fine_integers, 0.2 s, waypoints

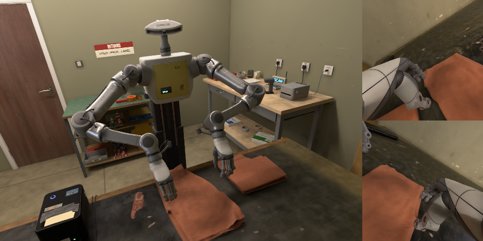R 633 -213 123, 0 12 -99, 100 1 0, 59, tips 12 13 134, 25 88 135, 7 88 135, -11 89 131. L 646 26 160, 0 -12 -99, -100 0 0, 54, tips 13 -15 134, 25 -86 135, 7 -86 135, -11 -86 131. Base. Camera 1292 -359 768, -86 29 -42, 35 93 -8
63268,-21330,12309,-21512,-21630,-1270,5891,1246,1322,13396,2491,8836,13530,662,8831,13521,-1113,8940,13110,64621,2622,16047,21624,-21538,1324,5439,1280,-1538,13404,2477,-8562,13544,663,-8632,13523,-1129,-8626,13138,0,0,0

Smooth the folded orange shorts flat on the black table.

63128,-21229,11202,-21510,-21624,-1269,6003,1291,1301,13400,2491,8936,13530,662,8930,13521,-1109,8957,13111,64238,1804,14153,21610,-21546,1316,5932,1289,-1292,13404,2476,-8895,13543,662,-8865,13522,-1128,-8959,13137,-2,7,0
